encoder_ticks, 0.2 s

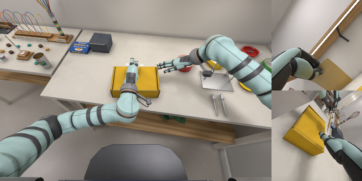R joints 44 56 -33 103 103 -79 -8, 497 -191 107, 8 -3 -100, 34 94 0, 24, tips 47 87 62, 23 120 82, 3 129 86. L joints 39 22 -63 117 -29 -93 104, 481 4 175, 88 -5 -47, -47 3 -88, 0, tips 13 -39 103, 18 -47 105, 4 -48 105. Torso joints 259. Base. Head 0 52. Camera 123 -1 551, 53 0 -85, 0 -100 0
2550,2680,1675,3222,3221,1149,1957,24,47,87,62,23,120,82,3,129,86,2488,2302,1326,3374,1723,985,3235,0,13,-39,103,18,-47,105,4,-48,105,259,0,0,2048,2049,2639

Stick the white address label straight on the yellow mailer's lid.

2551,2678,1674,3222,3217,1150,1959,24,47,87,63,22,120,82,4,128,87,2482,2294,1327,3364,1714,982,3246,0,15,-54,96,17,-36,100,3,-43,103,259,0,0,2048,2048,2639
